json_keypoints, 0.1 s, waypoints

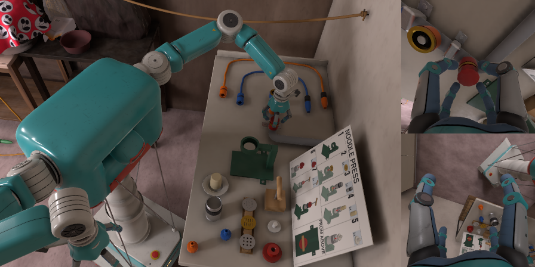R 328 -329 376, 0 0 -100, 0 100 0, 126, tips 0 -73 123, 72 0 123, 0 72 123, -72 0 123. L 448 514 93, 1 -1 -100, 95 30 0, 48, tips 0 31 123, 31 0 123, 0 -31 123, -31 0 123. Base. Camera 659 -439 1147, -32 54 -78, 85 52 1
{"right": {"points": [327.8, -328.7, 495.5, 327.5, -402.0, 375.6, 327.5, -255.9, 375.4], "thumb": [0.0, -72.6, 123.2], "index": [72.4, 0.0, 123.3], "middle": [0.0, 72.4, 123.3], "ring": [-72.4, 0.0, 123.3]}, "left": {"points": [447.5, 515.0, 212.5, 480.8, 524.2, 92.6, 415.8, 503.9, 92.4], "thumb": [0.0, 30.7, 123.4], "index": [30.9, 0.0, 122.8], "middle": [0.0, -30.8, 123.1], "ring": [-30.5, 0.0, 123.2]}, "base": [0.0, 0.0, 0.000]}

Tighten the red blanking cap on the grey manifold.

{"right": {"points": [327.1, -328.9, 495.2, 326.9, -402.0, 375.2, 327.0, -255.9, 375.2], "middle": [0.0, 72.3, 123.3]}, "left": {"points": [448.2, 514.4, 212.6, 461.9, 545.4, 92.5, 435.4, 482.2, 92.7], "thumb": [0.0, 30.8, 123.4], "index": [31.3, 0.0, 123.7], "middle": [0.0, -31.2, 124.0], "ring": [-30.6, 0.0, 123.1]}, "base": [-0.9, 0.0, 0.001]}
